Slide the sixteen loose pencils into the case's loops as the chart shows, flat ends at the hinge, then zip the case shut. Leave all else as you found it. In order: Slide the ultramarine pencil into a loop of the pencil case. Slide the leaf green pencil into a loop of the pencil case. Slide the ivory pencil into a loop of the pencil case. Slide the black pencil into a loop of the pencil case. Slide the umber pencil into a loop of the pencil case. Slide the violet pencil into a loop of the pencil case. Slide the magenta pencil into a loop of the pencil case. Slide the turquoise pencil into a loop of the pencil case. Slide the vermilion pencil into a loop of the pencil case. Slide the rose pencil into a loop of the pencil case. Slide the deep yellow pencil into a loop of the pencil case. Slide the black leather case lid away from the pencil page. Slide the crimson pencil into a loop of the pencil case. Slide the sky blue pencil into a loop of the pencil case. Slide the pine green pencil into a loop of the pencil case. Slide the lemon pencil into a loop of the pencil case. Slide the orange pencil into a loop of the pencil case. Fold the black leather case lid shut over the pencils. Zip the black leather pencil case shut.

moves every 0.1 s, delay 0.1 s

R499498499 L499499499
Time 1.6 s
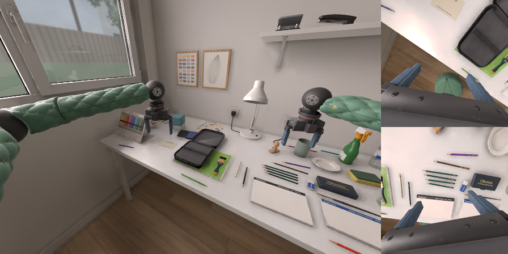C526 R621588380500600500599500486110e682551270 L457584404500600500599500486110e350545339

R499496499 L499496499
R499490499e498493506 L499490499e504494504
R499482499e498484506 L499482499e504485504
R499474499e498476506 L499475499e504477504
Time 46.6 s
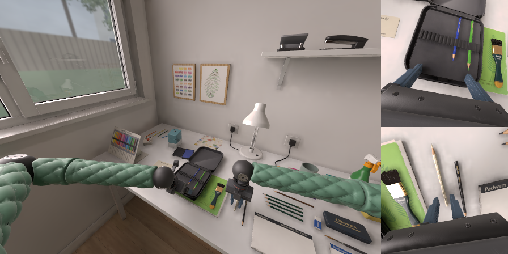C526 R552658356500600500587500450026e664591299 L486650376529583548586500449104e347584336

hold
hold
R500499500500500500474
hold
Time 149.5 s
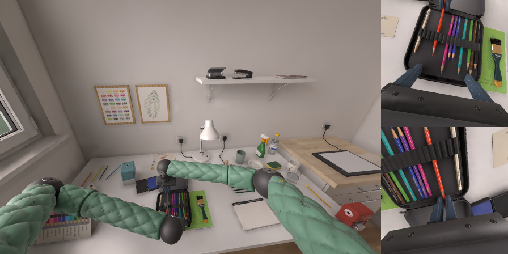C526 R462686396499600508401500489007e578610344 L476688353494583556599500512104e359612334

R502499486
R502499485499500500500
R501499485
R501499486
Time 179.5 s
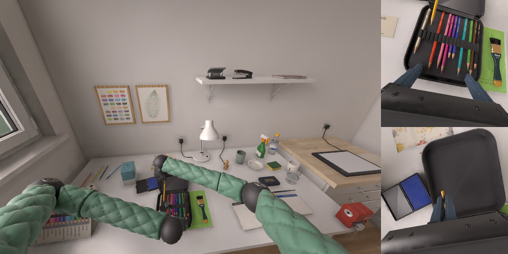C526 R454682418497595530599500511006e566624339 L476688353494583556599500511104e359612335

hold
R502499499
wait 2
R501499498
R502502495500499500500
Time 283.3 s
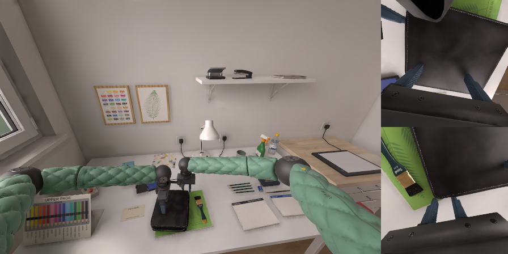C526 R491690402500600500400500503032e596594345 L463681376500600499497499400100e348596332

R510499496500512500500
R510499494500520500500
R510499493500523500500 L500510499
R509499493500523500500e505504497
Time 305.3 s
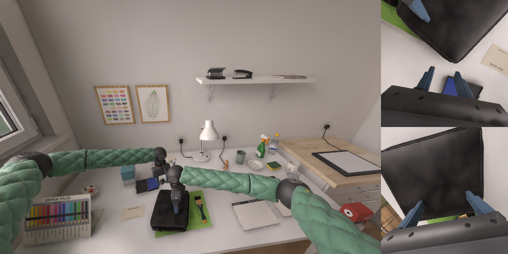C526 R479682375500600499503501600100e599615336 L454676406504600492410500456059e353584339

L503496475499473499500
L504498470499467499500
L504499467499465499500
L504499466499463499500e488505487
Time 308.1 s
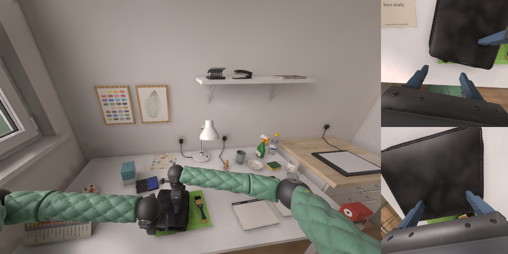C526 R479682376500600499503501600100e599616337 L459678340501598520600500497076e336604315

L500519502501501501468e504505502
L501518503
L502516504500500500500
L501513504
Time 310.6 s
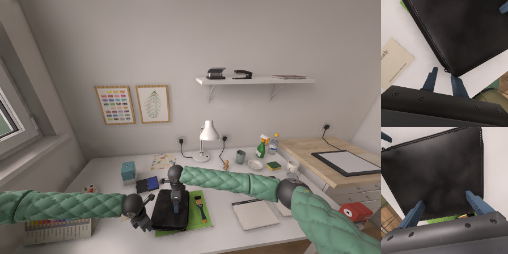C526 R479682376500600499503501600100e599616337 L444691351516598514567499426033e325591305

L498498512501524500500
L499499512500523501500
L501499512500523501500
L501499512500523501500
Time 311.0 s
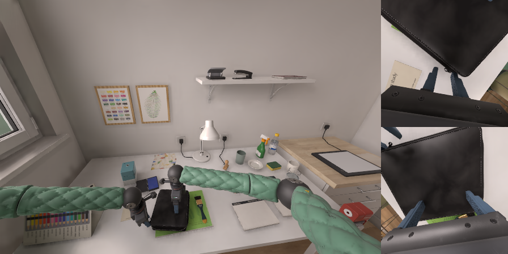C526 R480682376500600499503501600100e599616337 L442691357519598508538500407032e325588307

L502498512500523501500e507495514
L502498512500522502500
L503498513500516503500
L502499514500509504500
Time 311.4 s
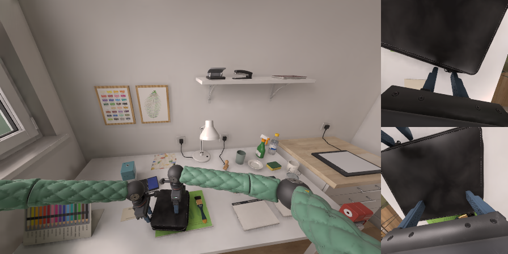C526 R480682376500600499503501600100e599616337 L443691362519598501505500400032e328587312

L502498519501504504500
L502498523501501505500
L502498525500500505500
L502498527500500505500
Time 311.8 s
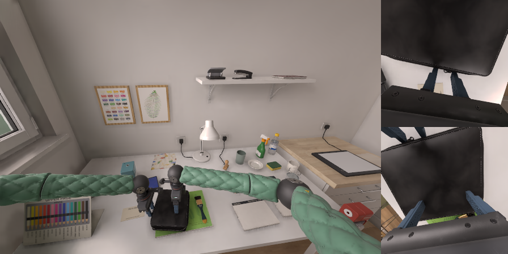C526 R480682376500600499503501600100e599616337 L443691370513599500496500400032e332587318

L501499527e514500517
L502499526
L501499527
L502499526
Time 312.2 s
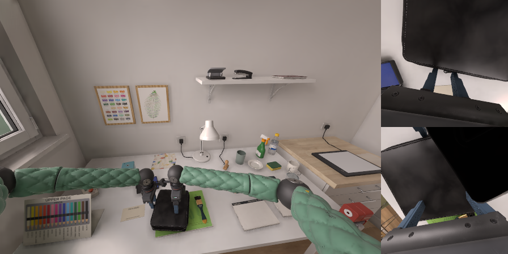C526 R479682376499600499503501600100e599616337 L443691381509600499496500400032e338587324

L502498527
L502498526
L501498523
L501499518501501500500e510499511
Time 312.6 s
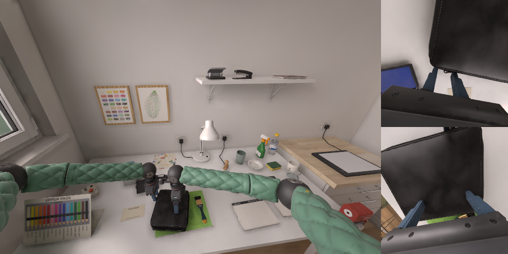C526 R479682376500600499503501600100e599616337 L444691393509600499496500400032e342588328

L502499514501508500500e510498511
L504498509500516500500e512503511
L506498508500521500500e512503511
L507499507500522500500e513502512
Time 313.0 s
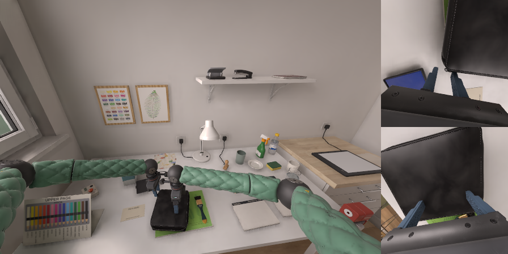C526 R479682376500600499503501600100e599616337 L445691399509600498484500401032e345587332

L508499507501523500500
L508498506501524500500
L508498505500523500500
L508499504500522500500
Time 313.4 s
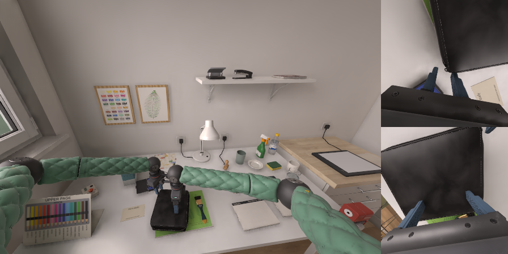C526 R479682375500600499503501600100e599616336 L448690402508600496451500413032e349587335

L510499503500523500500
L509499502500521500500e514500512
L506499501501513500500
hold
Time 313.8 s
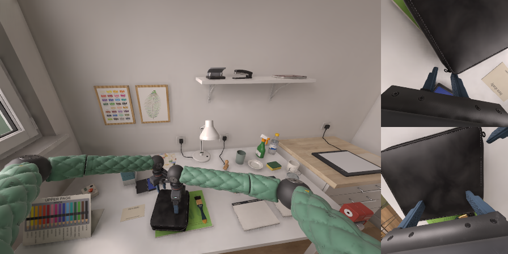C526 R479682375500600499503501600100e599615336 L451690404506600493426500433033e353587339

hold
L502499500500500500500
L503499501500504500500
L505498501500507500500
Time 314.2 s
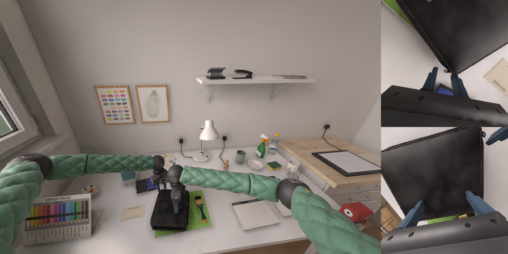C526 R479682376500600499503501600100e599615337 L451690404505600493423500437033e354587340

L506498502501508499500
L501499499500500500500
hold
hold
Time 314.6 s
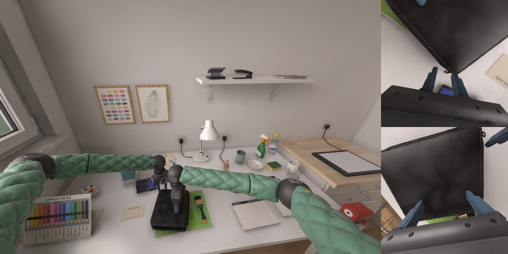C526 R480682376500600499504501600100e599615337 L452690404504600492418499443032e355587340

hold
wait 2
R502511497501499499490 L501497500
R502505497 L499493501
R503496497 L497487503
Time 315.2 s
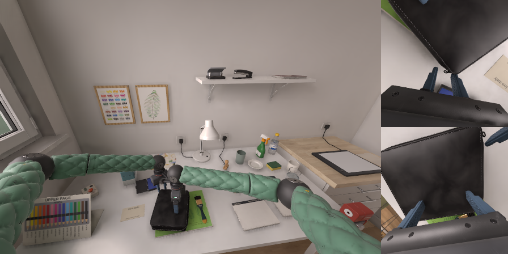C526 R479682375500600499504501600100e599615336 L451690404504600492419499441032e354587340

R506482494 L497479503
R511466491 L499474502
R520458484 L499476501
R530460477 L500482500
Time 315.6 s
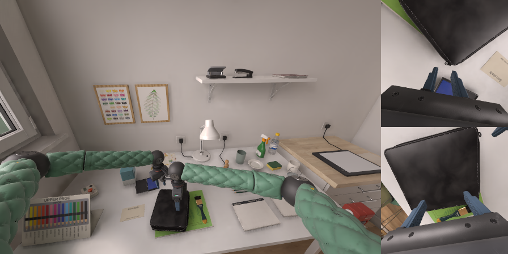C526 R483672372500600500503500600090e602612335 L450682405505600492419499441032e352583338

R535464474 L500485499e504496504
R536466474 L499483498500500500540e502494503
R533468477 L492478492500500500540e494493496
R528473479 L485474485500500500540e486491489
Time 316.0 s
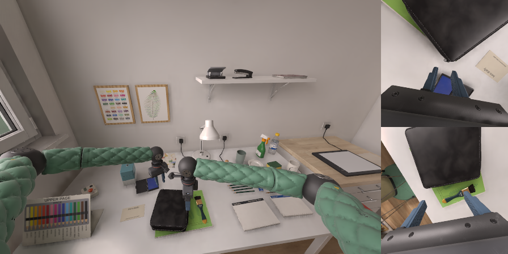C526 R497657362500600500503500600090e617605332 L449675405505600492419499441032e350580338

R520480484 L477470476500500500540e478489481
R514487488 L473468471500500500533e474488476
R507493494 L474469472e476489476
R503497498 L478474476e480490479
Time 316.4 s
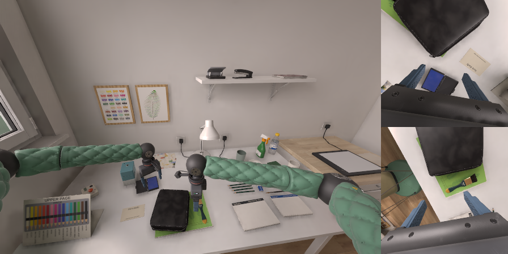C526 R504650356500600500503500600090e626601329 L439663395505600493419500441090e339574328

L484481482
L490487488
L496493494
hold
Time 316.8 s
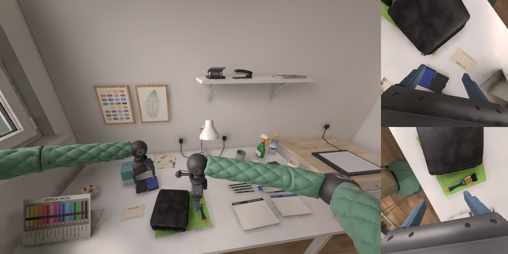C526 R505650357500600500503500600090e627601328 L433655389505600492419499441090e332570320

hold
hold
L500498498
hold
R501499499
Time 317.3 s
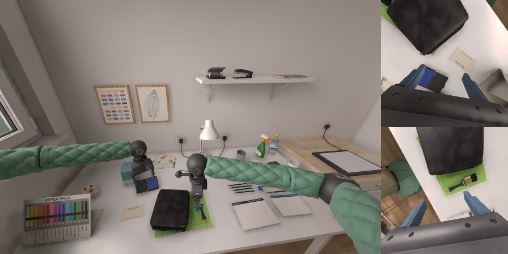C526 R505650356501600499503501600090e627601328 L433655388505600492419499441090e331570319

hold
hold
hold
hold
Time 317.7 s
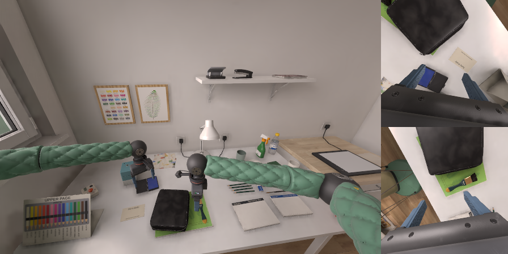C526 R505650357501600499503500600090e627601328 L433655389505600492419499441090e331570319

hold
hold
hold
hold
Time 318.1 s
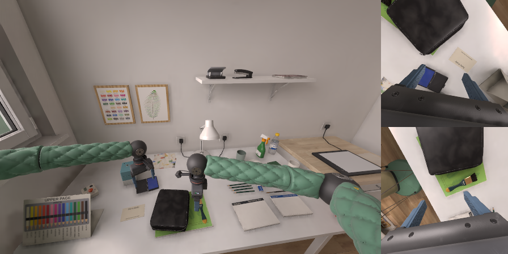C526 R505650357501600499503500600090e627601328 L433655389505600492419499441090e331570319

done
